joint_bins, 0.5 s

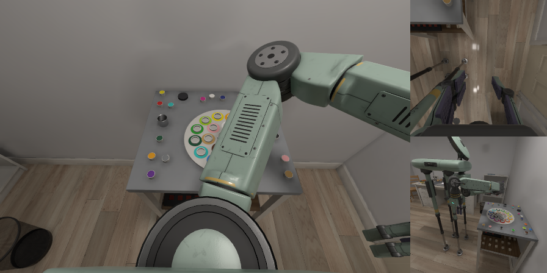R joints 18 105 68 124 66 98 33, 266 -358 950, 0 -1 -100, 0 -100 1, 55. Torso joints 604. Base. Head 1 53. Camera 230 1 1325, 60 1 -80, 2 -100 0

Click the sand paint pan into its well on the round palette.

57 113 141 148 146 121 185 76 128 128 128 128 128 128
